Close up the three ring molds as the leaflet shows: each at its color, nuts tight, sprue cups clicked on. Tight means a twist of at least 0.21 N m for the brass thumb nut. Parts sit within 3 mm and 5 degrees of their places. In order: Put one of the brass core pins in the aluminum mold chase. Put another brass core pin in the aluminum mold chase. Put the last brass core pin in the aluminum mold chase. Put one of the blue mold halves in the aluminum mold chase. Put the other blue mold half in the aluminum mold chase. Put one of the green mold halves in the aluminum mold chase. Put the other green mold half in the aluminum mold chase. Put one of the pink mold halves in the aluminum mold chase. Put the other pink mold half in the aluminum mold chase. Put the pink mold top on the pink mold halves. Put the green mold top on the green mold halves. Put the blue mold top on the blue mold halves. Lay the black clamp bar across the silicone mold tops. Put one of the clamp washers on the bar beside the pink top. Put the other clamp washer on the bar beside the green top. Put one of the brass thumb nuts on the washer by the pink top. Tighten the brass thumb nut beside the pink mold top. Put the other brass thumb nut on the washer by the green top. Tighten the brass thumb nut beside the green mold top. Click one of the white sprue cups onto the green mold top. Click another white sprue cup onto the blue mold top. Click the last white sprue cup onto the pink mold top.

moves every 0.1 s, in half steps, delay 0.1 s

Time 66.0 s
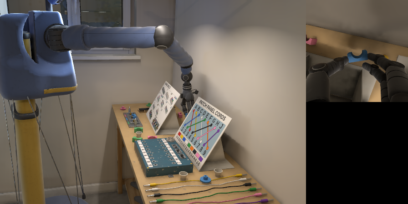C517 R560659719509599506535502406044t500466676i515538678m485527676e505526628

R478396513504506496500
R478394515504506496500
R476394515504508496500
R472394517504508496500t500509498
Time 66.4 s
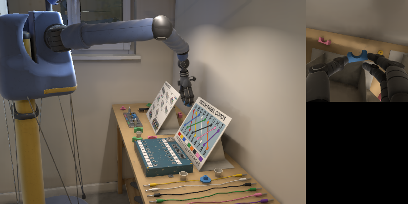C517 R556637722513599508531504405044t500465676i515537678m485526676e502516622

R469398519504506496500e488452488
R461402519502506498500
R451408519500508500500
R441418520500508500500
